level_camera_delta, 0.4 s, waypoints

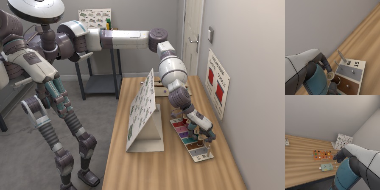R -295 374 576, 0 100 0, 77 0 -64, 119, tips 21 -14 152, 30 130 154, 6 130 155. L 262 812 841, 5 100 -2, -91 6 42, 20, tips 24 -29 134, 26 -85 135, 9 -55 82. Base. Camera 1643, -2 53 85, 100 4 0

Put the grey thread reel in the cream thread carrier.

Ri500500500m500500500 L500480503500500500499t500499499i500499500m500501510 B500500500
